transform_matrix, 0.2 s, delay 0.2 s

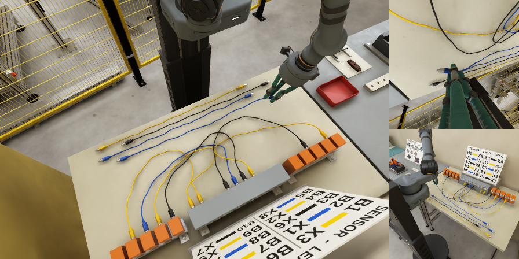R 401 148 967, -16 -20 -97, 53 -84 8, 19. Base. Camera 729 -322 1683, -42 17 -89, 44 90 -4
matrix: 0.830 0.534 -0.160 0.401 0.503 -0.842 -0.197 0.148 -0.240 0.083 -0.967 0.967; gripper: 0.019
base: 0.000 0.000 0.000

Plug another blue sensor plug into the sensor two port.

matrix: 0.933 0.277 -0.232 0.451 0.251 -0.959 -0.133 0.167 -0.259 0.066 -0.964 0.982; gripper: 0.009
